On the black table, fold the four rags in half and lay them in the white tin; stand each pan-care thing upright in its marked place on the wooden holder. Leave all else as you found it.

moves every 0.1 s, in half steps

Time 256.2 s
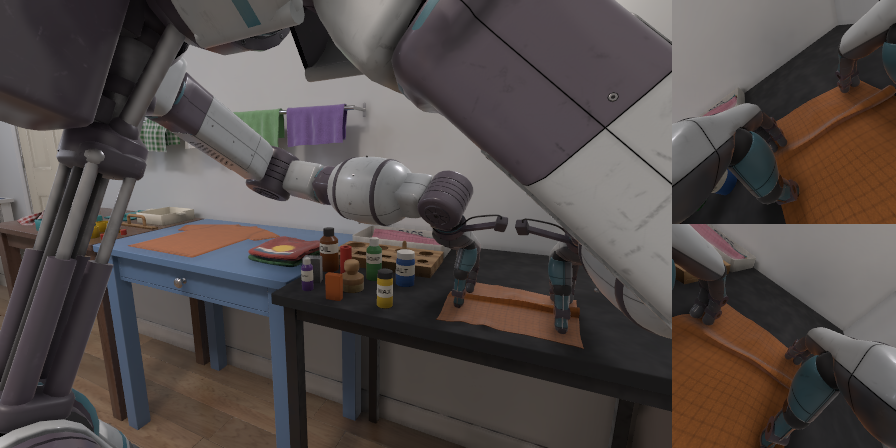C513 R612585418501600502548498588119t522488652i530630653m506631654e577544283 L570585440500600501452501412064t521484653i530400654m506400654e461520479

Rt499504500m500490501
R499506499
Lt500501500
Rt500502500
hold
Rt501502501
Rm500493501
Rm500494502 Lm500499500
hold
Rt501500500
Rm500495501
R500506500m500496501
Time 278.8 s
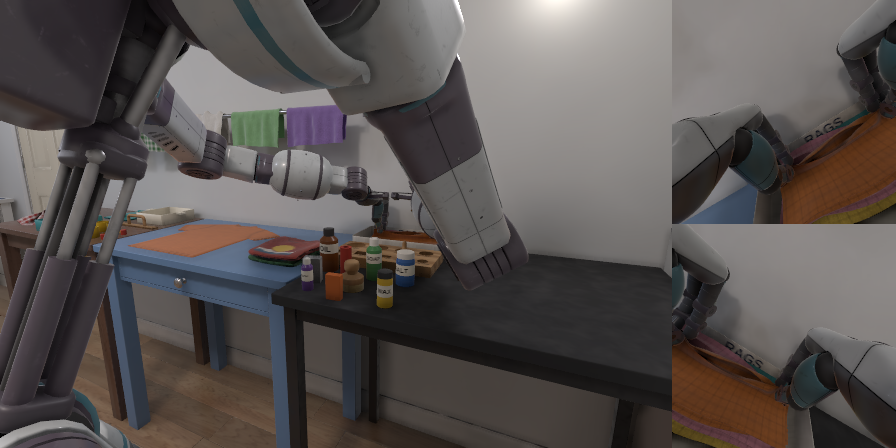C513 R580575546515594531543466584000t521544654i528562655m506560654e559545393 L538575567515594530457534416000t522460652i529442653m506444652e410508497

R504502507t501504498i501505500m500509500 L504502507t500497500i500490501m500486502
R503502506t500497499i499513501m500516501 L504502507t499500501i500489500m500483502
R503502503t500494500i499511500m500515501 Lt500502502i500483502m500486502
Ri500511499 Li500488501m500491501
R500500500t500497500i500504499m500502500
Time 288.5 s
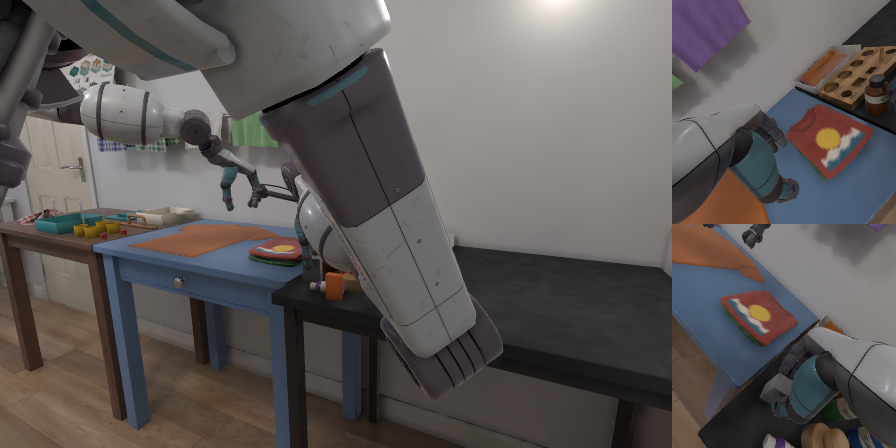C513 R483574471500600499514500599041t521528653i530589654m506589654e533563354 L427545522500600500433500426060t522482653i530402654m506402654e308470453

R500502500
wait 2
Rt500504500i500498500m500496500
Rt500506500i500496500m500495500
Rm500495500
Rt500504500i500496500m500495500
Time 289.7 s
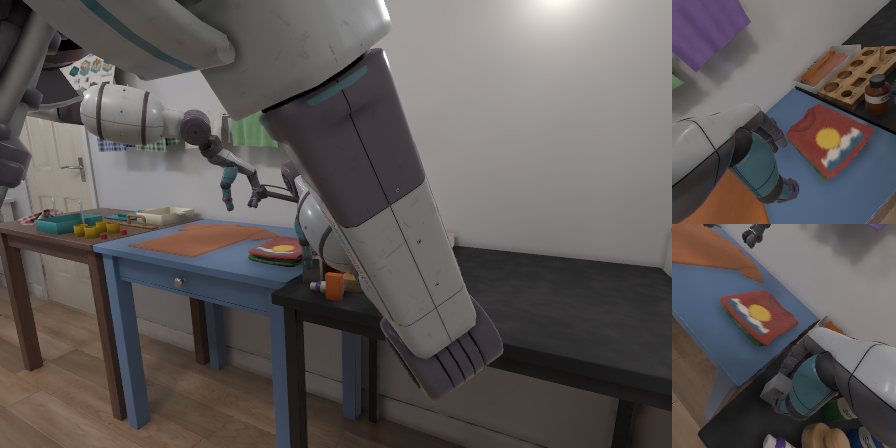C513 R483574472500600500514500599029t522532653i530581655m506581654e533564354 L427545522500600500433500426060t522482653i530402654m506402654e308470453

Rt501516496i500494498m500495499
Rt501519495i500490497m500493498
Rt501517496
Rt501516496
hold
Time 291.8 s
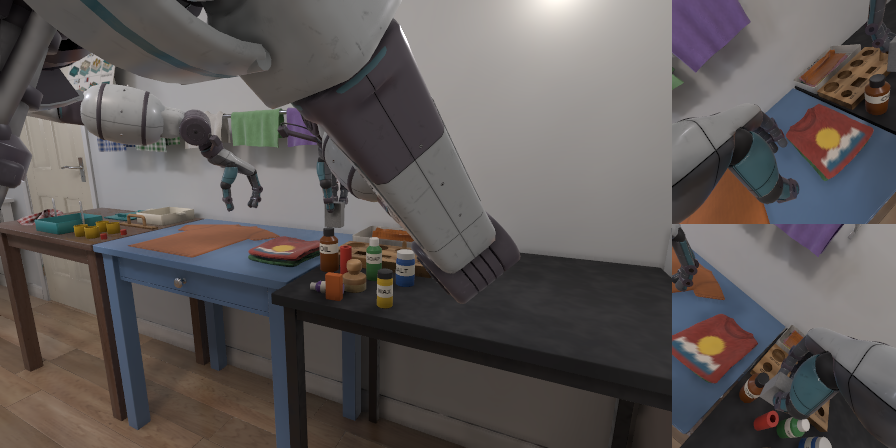C513 R499541486500600500531499595025t522536653i530581654m506580654e547542376 L427545522500600500433500426060t522482653i530402654m506402654e308470453

R552494558503514500500e528456523
R552502558501514499500e511472520
R550514555501516499500e499486518
R547522555503516500500e493492516
R542536551501512499500
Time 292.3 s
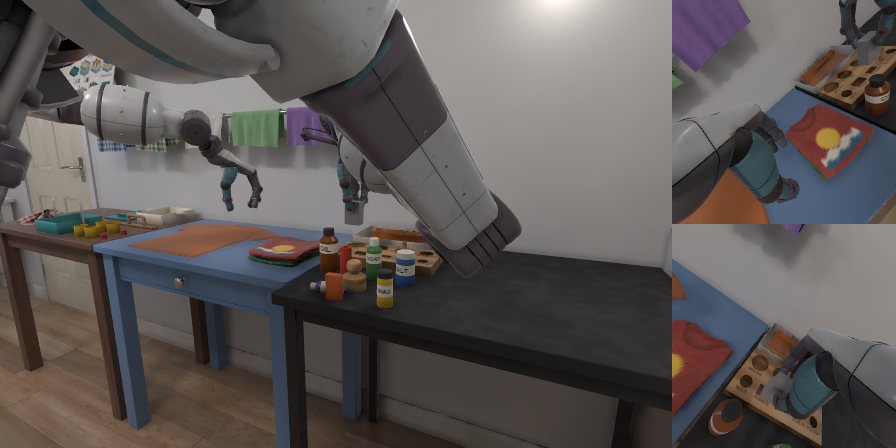C513 R511543500500600501543499590025t522536653i530581654m506580654e550535382 L427545522500600500433500426060t522482653i530402654m506402654e308470453

R538544547503506497500m501492497
R528560534
R518570524
R508566511
R500558503
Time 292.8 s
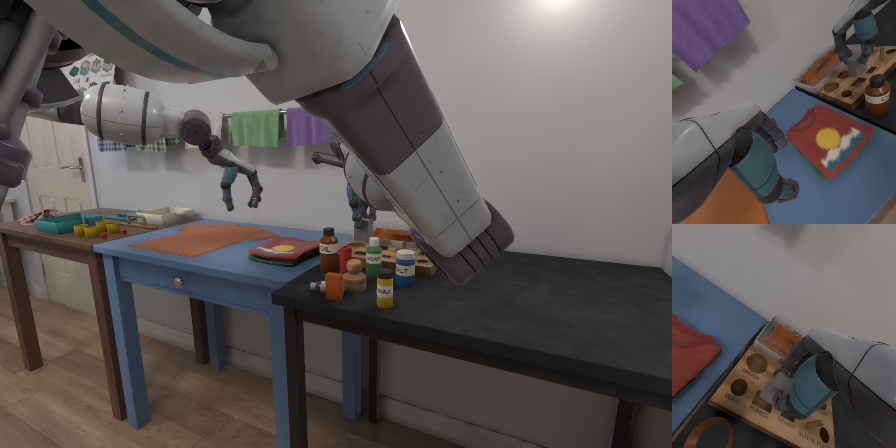C513 R518559508501600501545498589025t522536653i530581654m506580654e547537382 L427545522500600500433500426060t522482653i530402654m506402654e308470453

R499544499e499514484
R499532499
R501516499
hold
R500500500
hold
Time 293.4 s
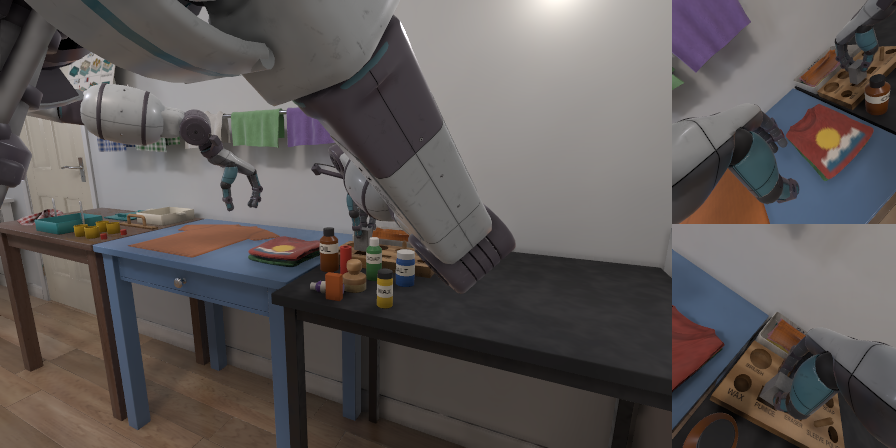C513 R518565508501600502545498589025t522536653i530581654m506580654e547539379 L427545522500600500433500426060t522482653i530402654m506402654e308470453

hold
R500502497
R500504497
R500504497
R501504499
R500504500
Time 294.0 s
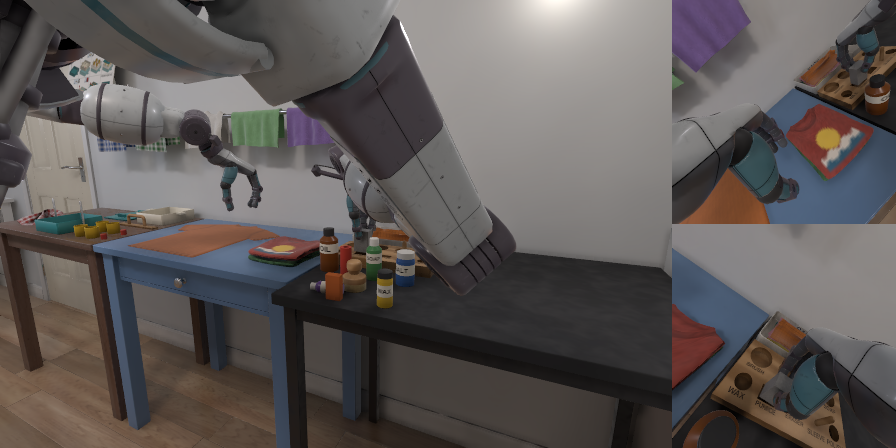C513 R518566507501600502545498589025t522536653i530581654m506580654e547540379 L427545522500600500433500426060t522482653i530402654m506402654e308470453

R500506500
hold
R500504500
R500504500
R500506500
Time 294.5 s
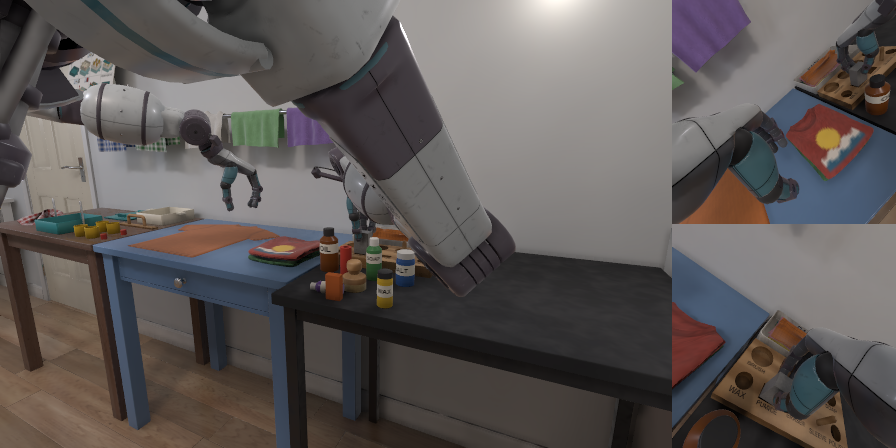C513 R518567508501600502545498589025t522536653i530581654m506580654e547540378 L427545522500600500433500426060t522482653i530402654m506402654e308470453

R500504500
R500504500
R500506500
R500500500
hold
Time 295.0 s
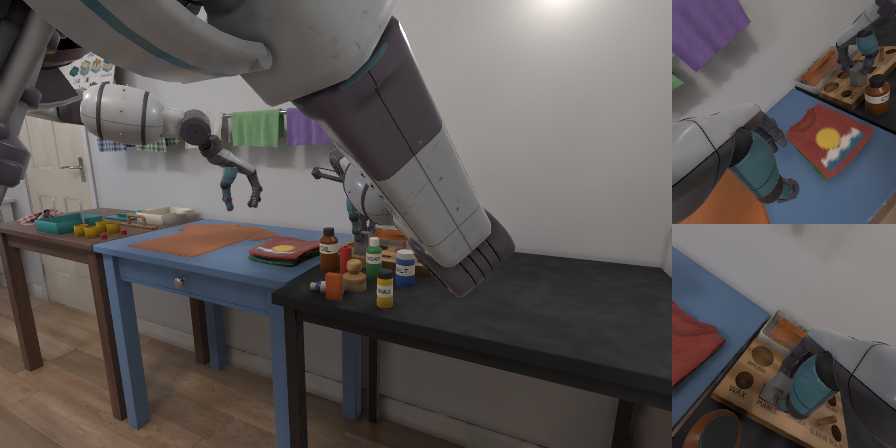C513 R518567508502600502545498589025t522536653i530581654m506580654e546541378 L427545522500600500433500426060t522482653i530402654m506402654e308470453

hold
hold
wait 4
R500500500500498500500
hold
R499500501
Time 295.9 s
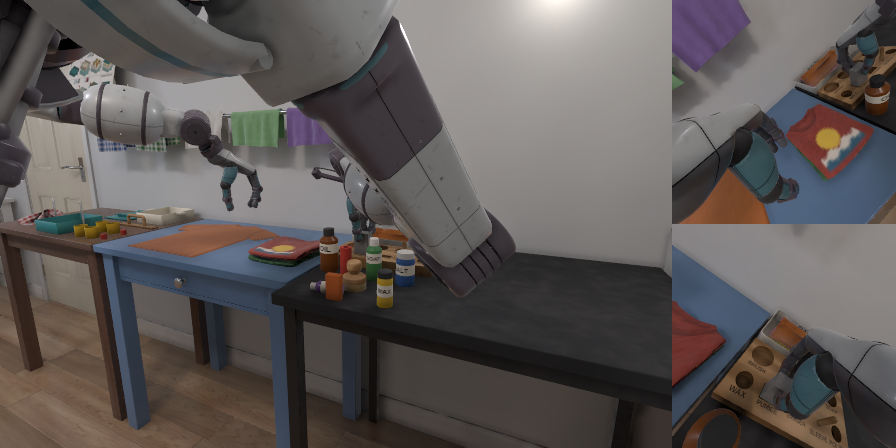C513 R518567508502600502544498590025t522536653i530581654m506580654e546541378 L427545522500600500433500426060t522482653i530402654m506402654e308470453

R499502501
R500504500
R500506500
R500500500
hold
hold
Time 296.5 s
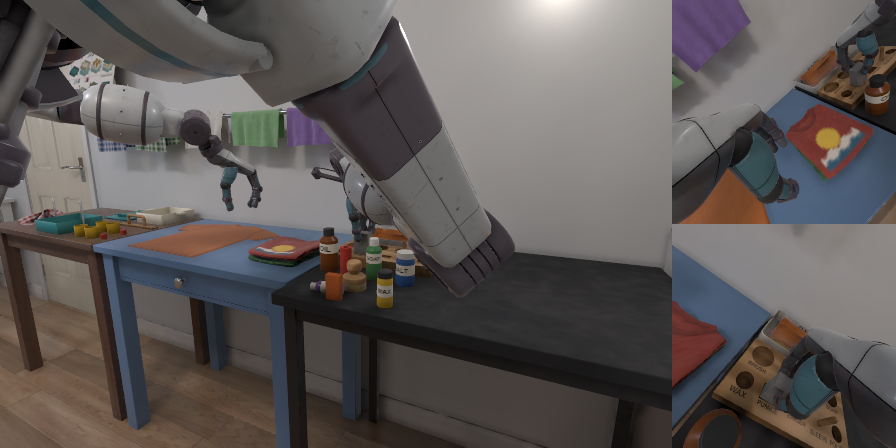C513 R518567508501600502544498590025t522536653i530581654m506580654e546541378 L427545522500600500433500426060t522482653i530402654m506402654e308470453

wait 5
R500502500
R500504500
hold
Rt501515496m500491496
hold
hold
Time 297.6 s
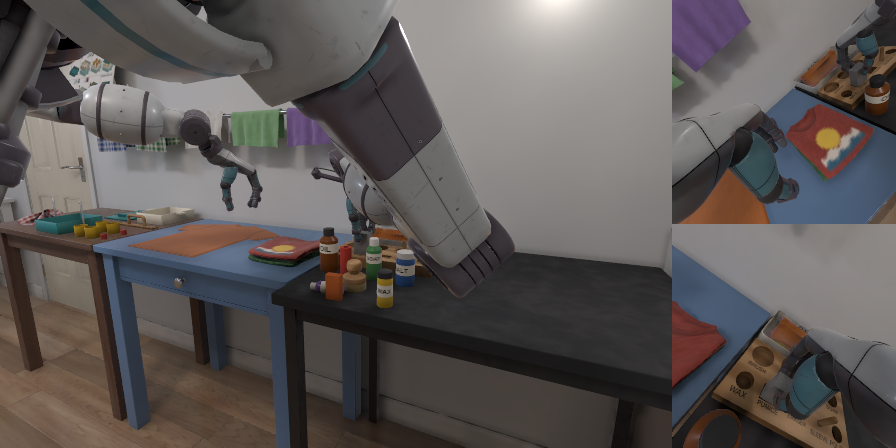C513 R518567508501600502544498590025t522535653i530581654m506580654e546541378 L427545522500600500433500426060t522482653i530402654m506402654e308470453

hold
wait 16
R500500500
R500500500500496500500
R501500501500492500500
hold
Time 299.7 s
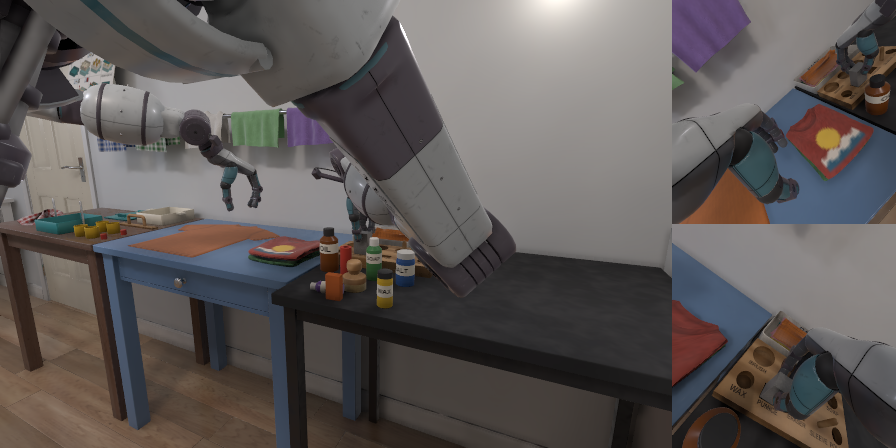C513 R518567508502600502542498591025t522535653i530581654m506579654e547540378 L427545522500600500433500426060t522482653i530402654m506402654e308470453

hold
R500502500
R500504500
R500506500
R500504500
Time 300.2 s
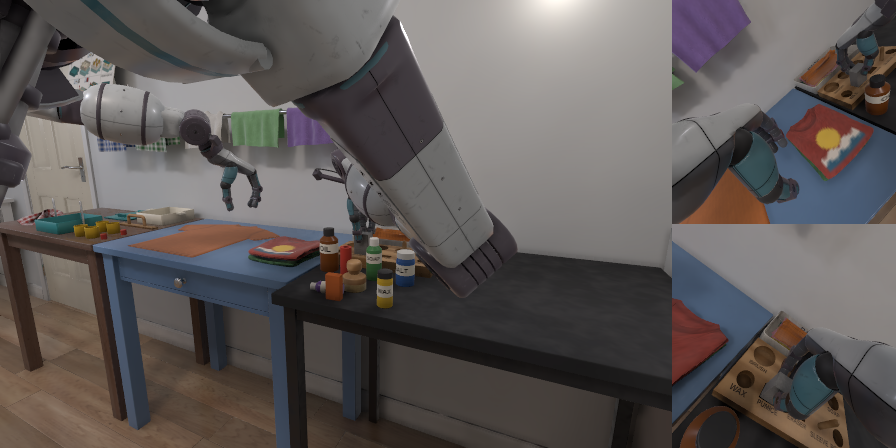C513 R518568508501600502541498591025t522535653i530581654m506579654e547541378 L427545522500600500433500426060t522482653i530402654m506402654e308470453

R500504500
R500504500
R500506500
R500508500
R500508500
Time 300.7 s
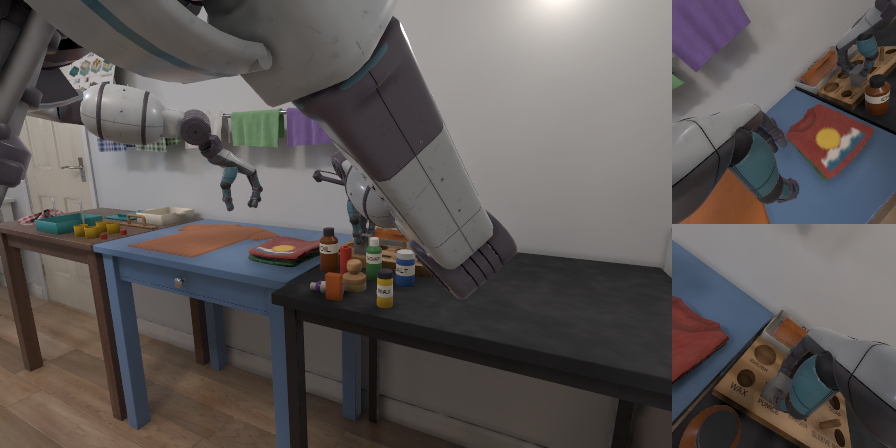C513 R518570508501600502541498591025t522535653i530581654m506579654e547541378 L427545522500600500433500426060t522482653i530402654m506402654e308470453

R500508500t499516496m500492497
R499508501
R500510500
R500510500
R500510500
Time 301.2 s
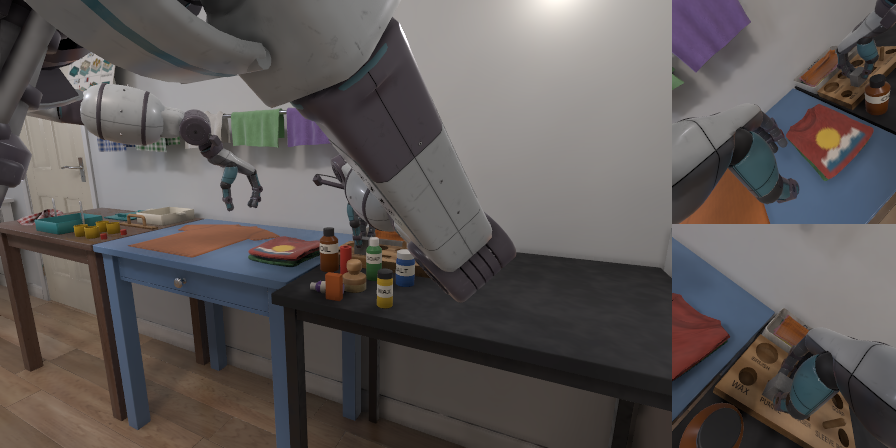C513 R518572508501600502541498591025t522535653i530581654m506579654e546542377 L427545522500600500433500426060t522482653i530402654m506402654e308470453

R500508500
R500500500
hold
R500500500
hold
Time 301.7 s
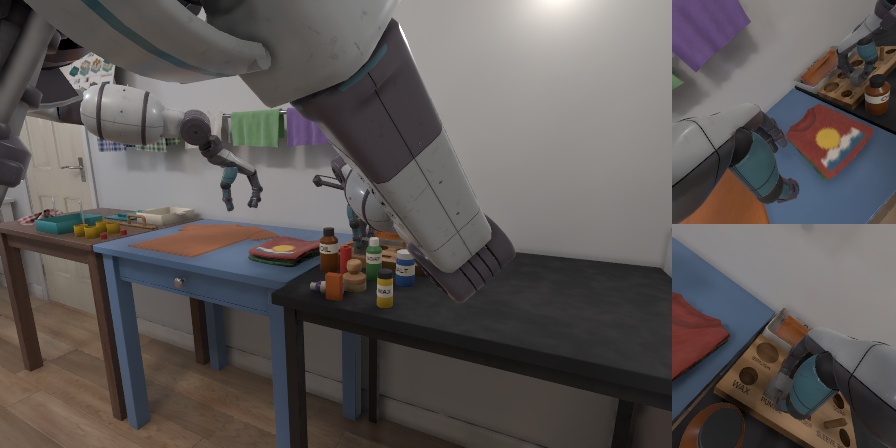C513 R518572508501600502541498591025t521535653i530581654m506579654e546542377 L427545522500600500433500426060t522482653i530402654m506402654e308470453

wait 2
Rt501514496i500493498m500493497
Rt500507499i500497500m500497499
Rt500499500i500501500m501500500
Rm500501500
hold
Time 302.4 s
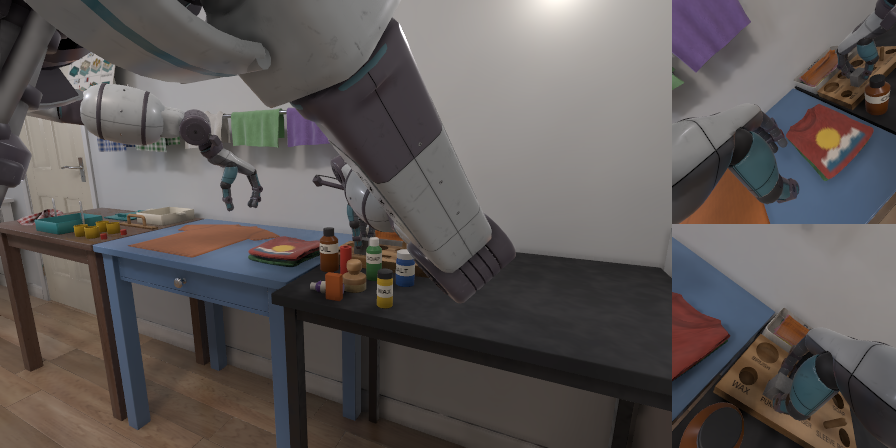C513 R518572508501600502541498591028t521533653i530582654m506581654e546542377 L427545522500600500433500426060t522482653i530402654m506402654e308470453

Rt500499500i500501500m500501500
Rt500498500i500502500m500502500
Rt500494500i500506500m500507500
Ri500507500
hold
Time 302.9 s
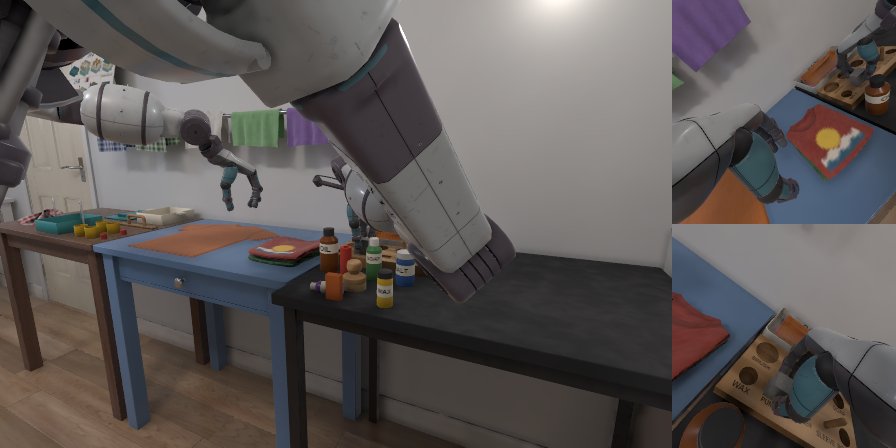C513 R518572508501600502541498591039t521528653i530588654m506587654e546542377 L427545522500600500433500426060t522482653i530402654m506402654e308470453

Rt500499500i500502500
Ri500499500
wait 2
R500492500
R500482500
R500468500501498501500
R499460499500498503500t500498500i500502500m500503500
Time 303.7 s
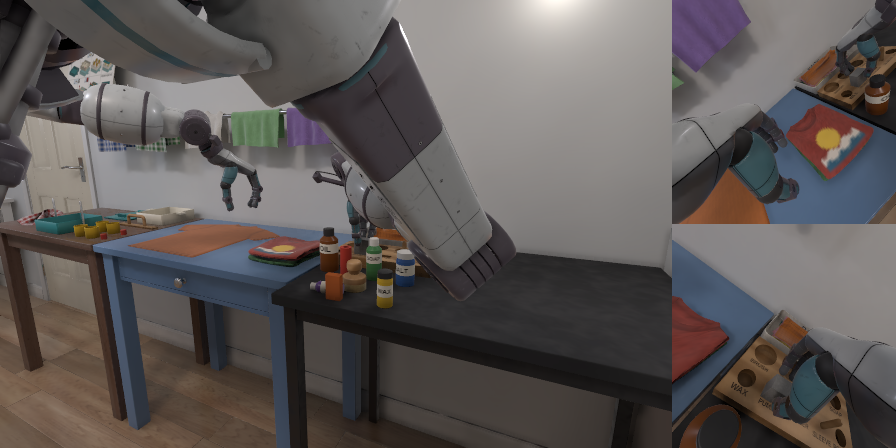C513 R518569508501600502541498591041t521527653i530588654m506588654e546541377 L427545522500600500433500426060t522482653i530402654m506402654e308470453

R503452494499500501500t500497500i500503500
R504446487t500498500
R510446465499502501500t500496500i500504500m500504500
R514450443499504501500e533494473
R518464428e537500460
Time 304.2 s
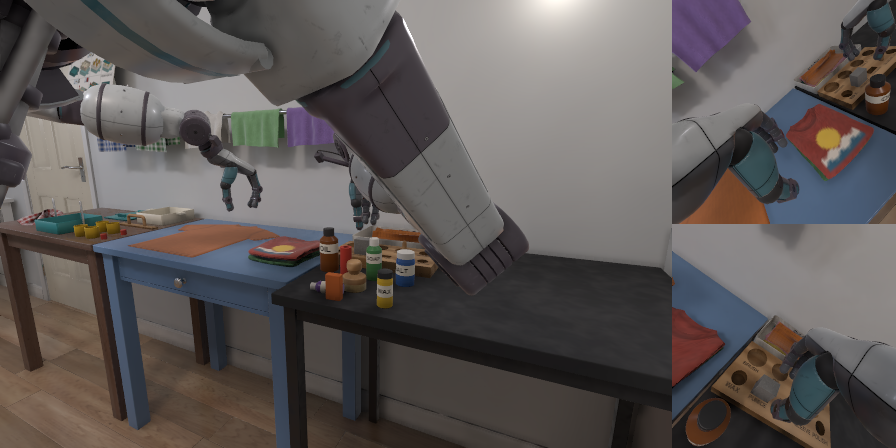C513 R519556501500600502542498591050t521523653i530593654m506594654e551539375 L427545522500600500433500426060t522482653i530402654m506402654e308470453

R518474422497504500500e534506452
R514490418497504500500e528514446
R508502418497504500500e524516442
R506520424496504501500e520520438
R506534432e516522439
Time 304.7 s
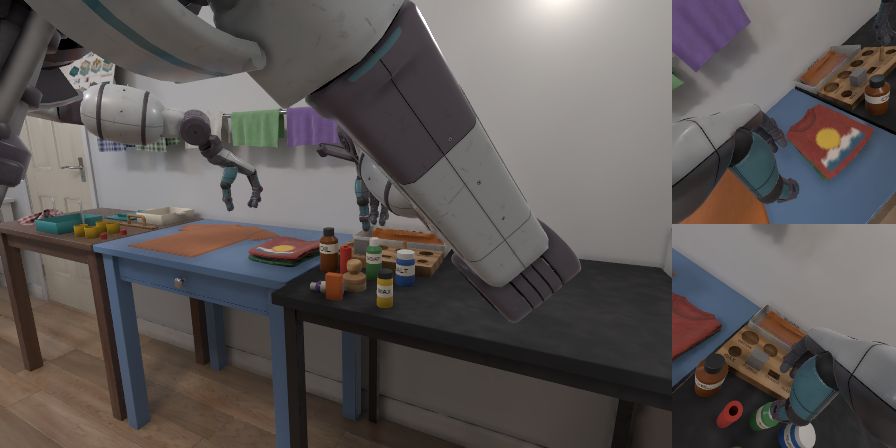C513 R523553480500600501545499589052t521522653i530594654m506594654e559543360 L427545522500600500433500426060t522482653i530402654m506402654e308470453

R506552458e507522451
R503560483
R500554497
R497546500
R500536500
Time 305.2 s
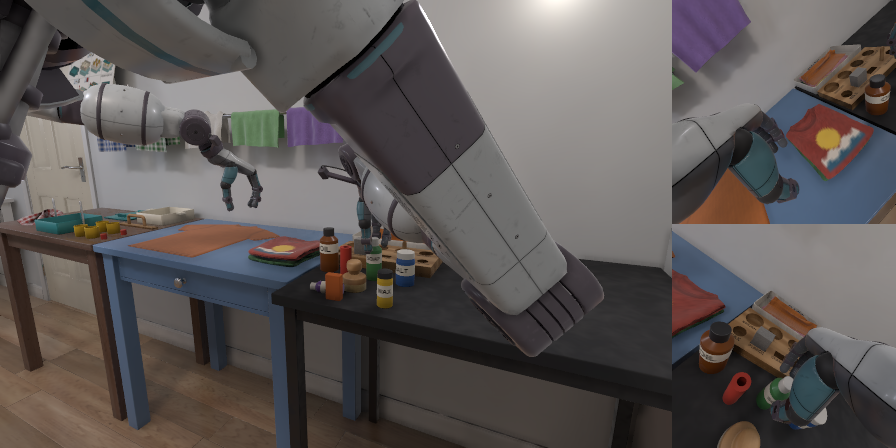C513 R523567474500600500545500589052t521522653i530594654m506594654e558548352 L427545522500600500433500426060t522482653i530402654m506402654e308470453

R500524500
R500512500
hold
hold
R500500500
Rt500503500m500499500
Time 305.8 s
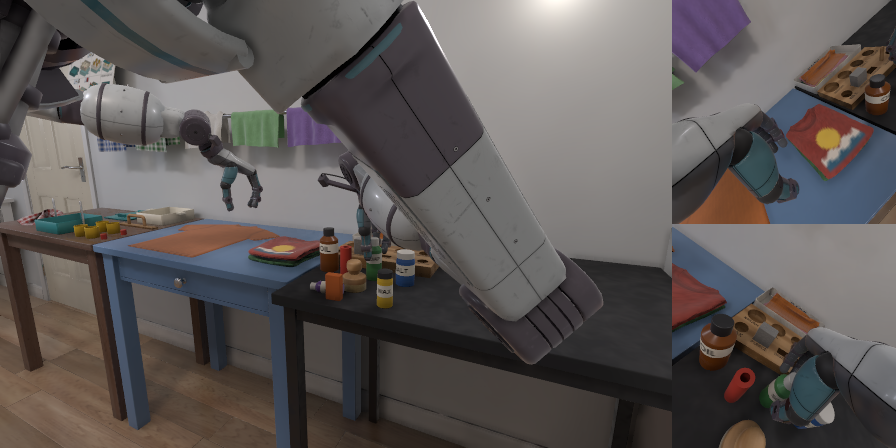C513 R523570475500600500545500589052t521522653i530594654m506594654e558549350 L427545522500600500433500426060t522482653i530402654m506402654e308470453

Rt500506500i500496500m500495500
hold
Rt500505500m500495500
Rt500504500i500497500m500496500
Ri500497500m500496500
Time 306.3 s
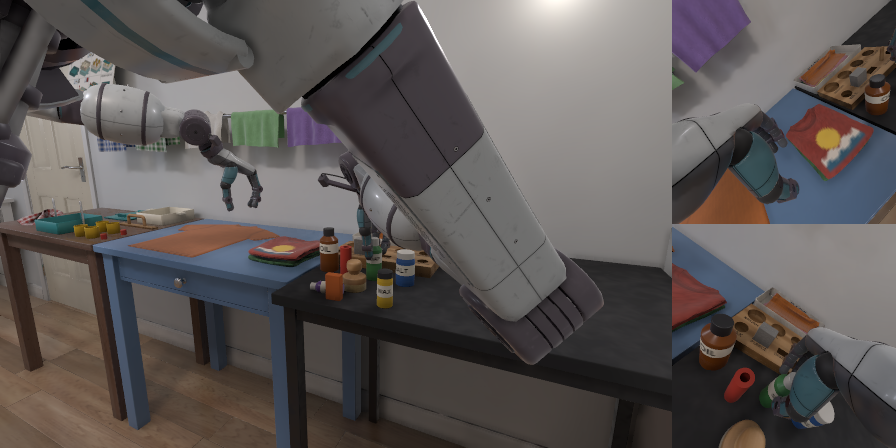C513 R523570474500600500545500589039t521529653i530589654m506587654e558549350 L427545522500600500433500426060t522482653i530402654m506402654e308470453

Rt500504500i500497501m500496500
Rt500498500i500497501m500496500
Rt500498500i500496500m500496500
Ri500494500m500501500
Ri500494500m500502500
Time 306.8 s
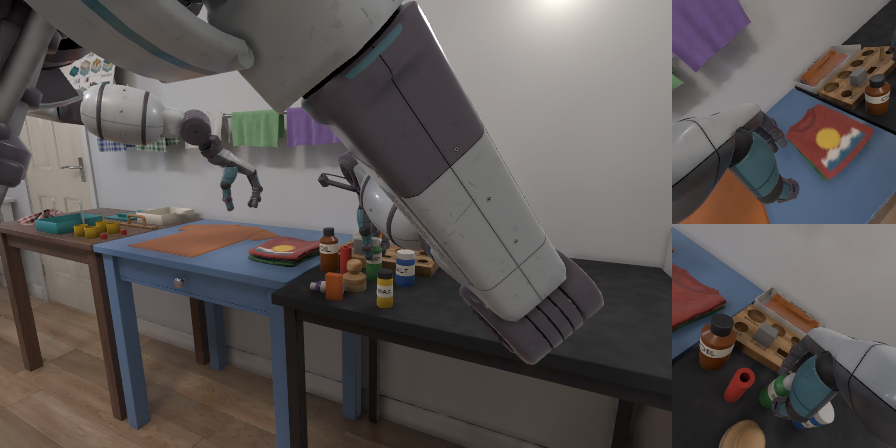C513 R523570475500600500545500589036t521528653i530584655m506584654e558549350 L427545522500600500433500426060t522482653i530402654m506402654e308470453

Rt500504500i500498500m500499500
Rt501512498i500496498m500495499
Rt502519496i499492497m500493498
Rt502519495i499488496m500494498
Rt501515497i500489498
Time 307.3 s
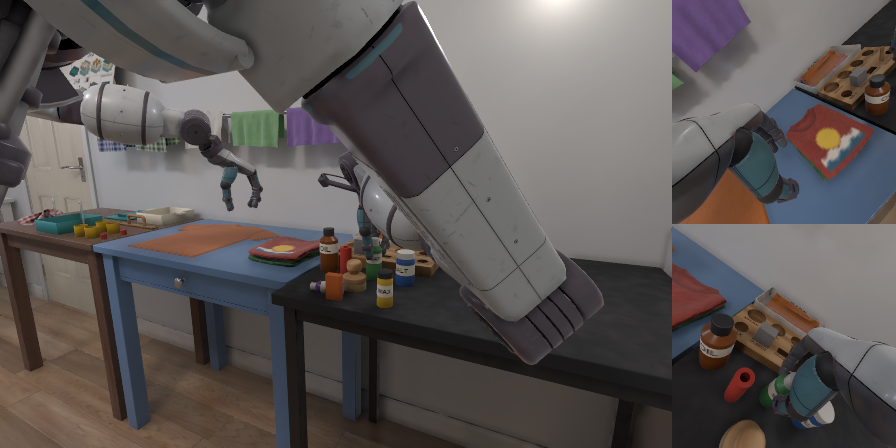C513 R523570474500600500545500589031t521531653i530584654m505582654e558549350 L427545522500600500433500426060t522482653i530402654m506402654e308470453

Rt501514497m501495499
hold
Ri499490497
hold
hold
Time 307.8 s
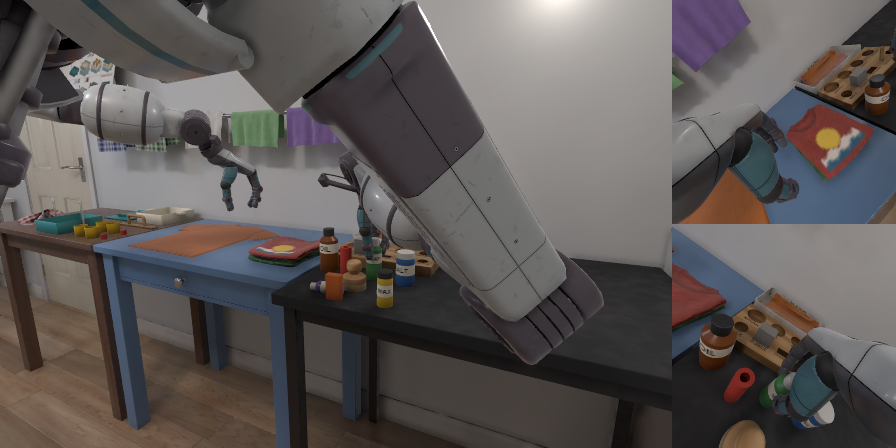C513 R523570475500600500545500589032t521531653i530583655m506582654e558549350 L427545522500600500433500426060t522482653i530402654m506402654e308470453

R500492500
R500482500
R500468500
R500460500
R501448501t501516496i500489497m500494498e511480520
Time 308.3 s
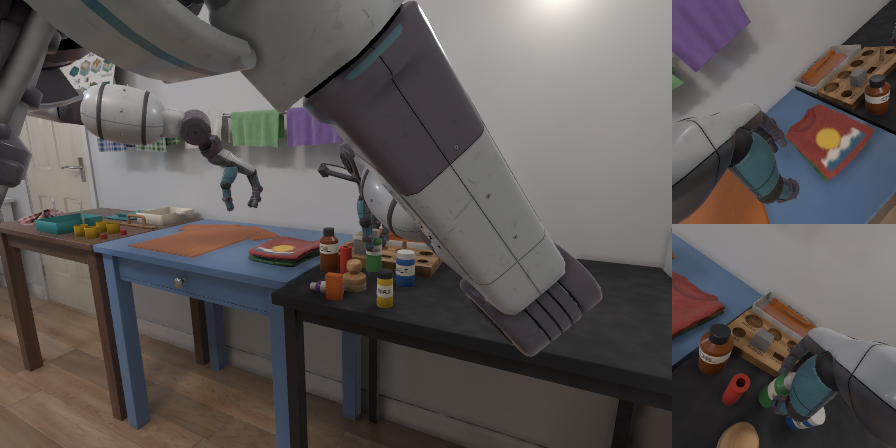C513 R523564474500600500545500589032t521531653i530583655m506582654e558547352 L427545522500600500433500426060t522482653i530402654m506402654e308470453

R504440504t501518496i500488497e514476525
R520436514t502520495i499487496m500493498e517470528
R538440524t502521495i499486496
R552450535
R558464541
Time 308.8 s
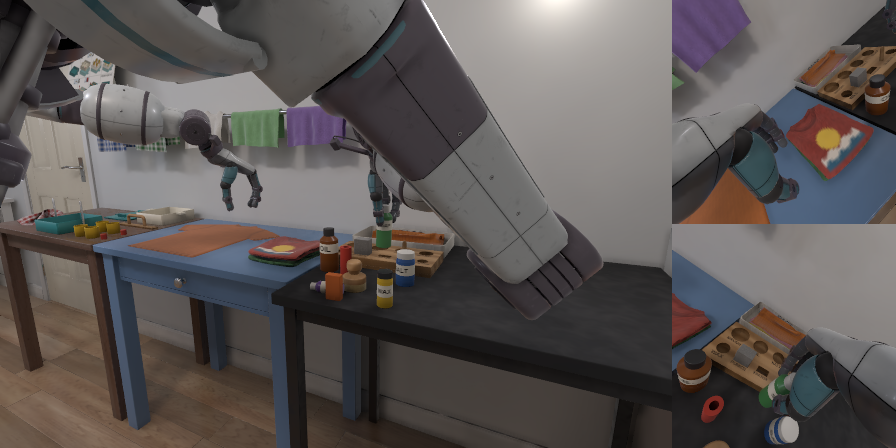C513 R532548480500600500545500589031t521531653i530583654m505582654e562540359 L427545522500600500433500426060t522482653i530402654m506402654e308470453

R564474547
R564480549501500499500
R564486552
R564492552e511470523
R565500551501500499500
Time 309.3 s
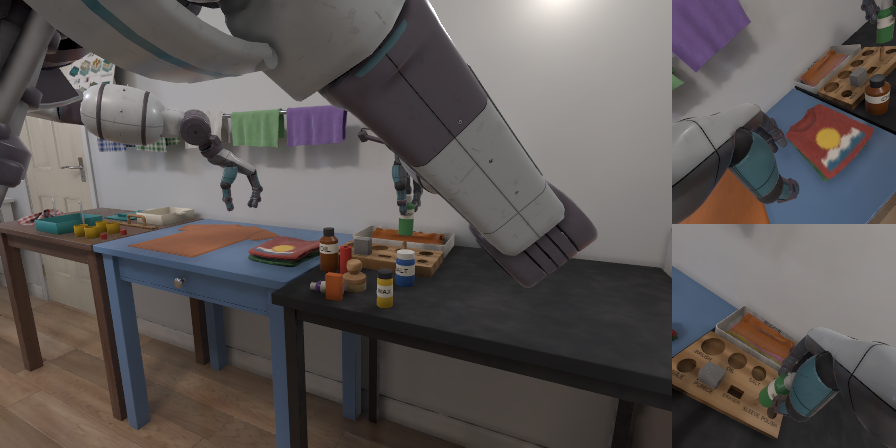C513 R549545494500600500545500589031t521531653i530583654m505582654e565532366 L427545522500600500433500426060t522482653i530402654m506402654e308470453

R565508551
R562520548
R557528545
R544542533
R528552520
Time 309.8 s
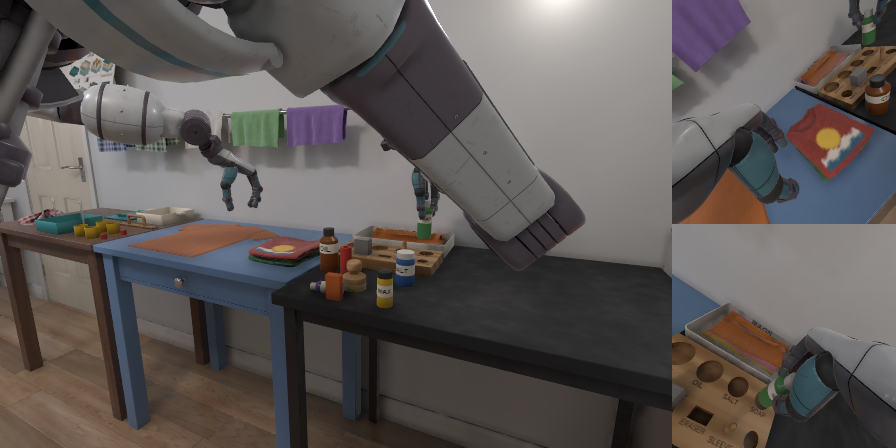C513 R563552505500600499545500589031t521531653i530583654m505582654e564528372 L427545522500600500433500426060t522482653i530402654m506402654e308470453

R514552508
R503544503
R500534500
R500524500
R500512500
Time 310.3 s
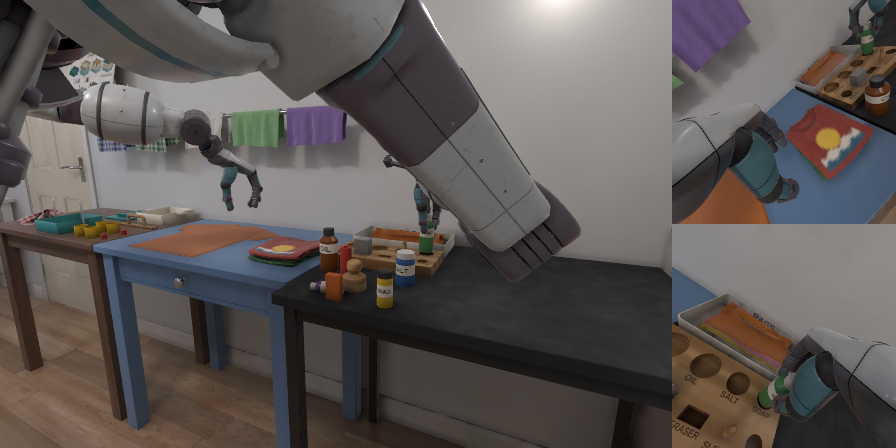C513 R564561506501600500545500589031t521531653i530583654m505582654e562532370 L427545522500600500433500426060t522482653i530402654m506402654e308470453

hold
hold
R499500499
hold
R500502497
R501502499
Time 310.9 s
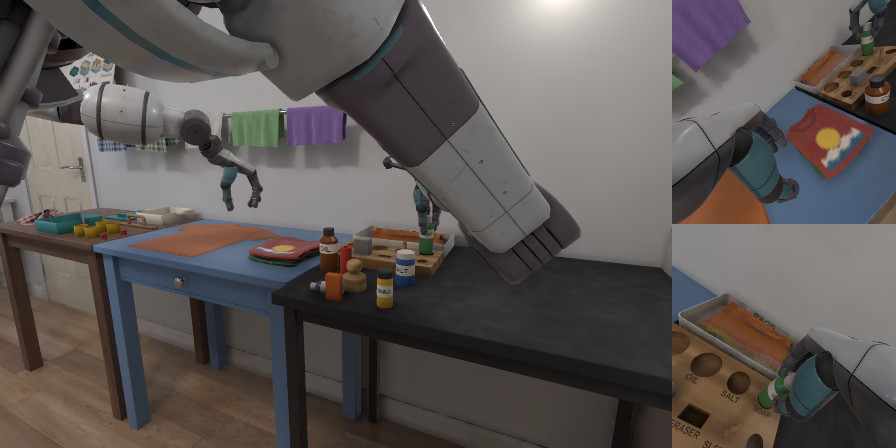C513 R564562505501600500545499589031t521531653i530583654m505582654e562532370 L427545522500600500433500426060t522482653i530402654m506402654e308470453

R501504499e506496497
R500504500
R500504500
R500504500
hold
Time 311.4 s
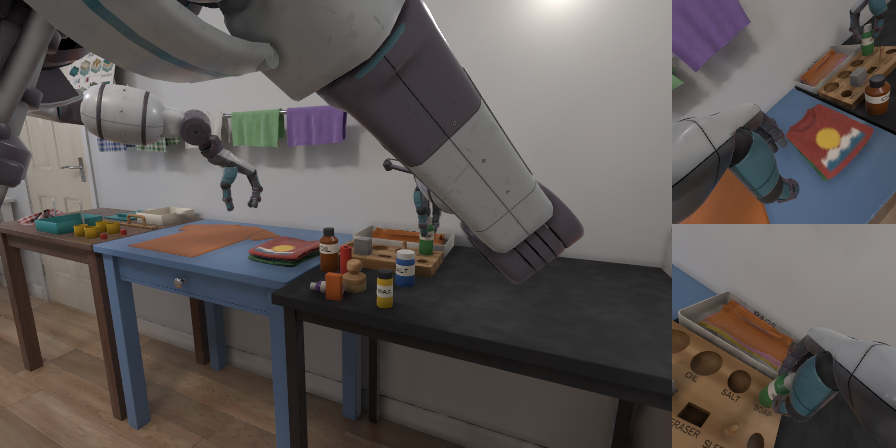C513 R564563505501600500545499589031t521531653i530583654m505582654e563532369 L427545522500600500433500426060t522482653i530402654m506402654e308470453

R500504500
R500504500
R500506500
R500506500
R500508500
